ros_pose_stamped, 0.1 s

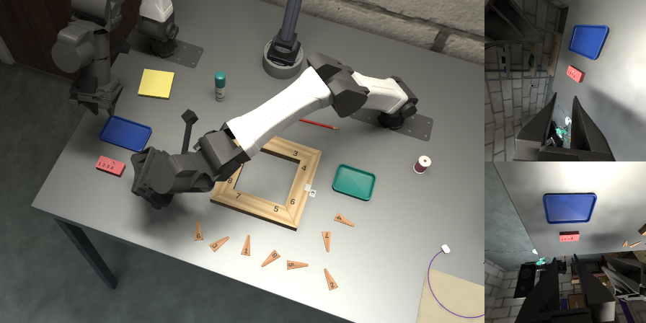R 349 -300 123, 49 10 -86, -20 98 -1, 30. L 424 -186 103, 5 -82 -57, -4 57 -82, 30. Camera 834 142 1084, -44 -12 -89, -33 94 4
right_pose: {position: {x: 0.3489, y: -0.3002, z: 0.1232}, orientation: {x: -0.099, y: 0.961, z: 0.023, w: 0.259}}
right_gripper: {position: 0.0305}
left_pose: {position: {x: 0.4237, y: -0.1857, z: 0.1032}, orientation: {x: -0.031, y: 0.885, z: -0.465, w: 0.014}}
left_gripper: {position: 0.0300}

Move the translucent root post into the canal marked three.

finished: true
